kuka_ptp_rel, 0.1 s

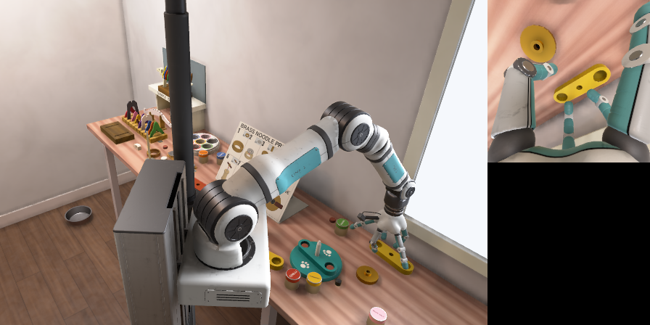R joints -31 60 78 0 41 -3, 603 329 96, 2 1 -100, 83 56 2, 69, tips 0 -42 146, 112 -37 129, 25 34 147, -25 34 146, -113 -37 129. Torso joints 860. Base. Camera 93 -645 1004, 1 85 -52, 100 1 4

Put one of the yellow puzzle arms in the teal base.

GRIP(69.5)
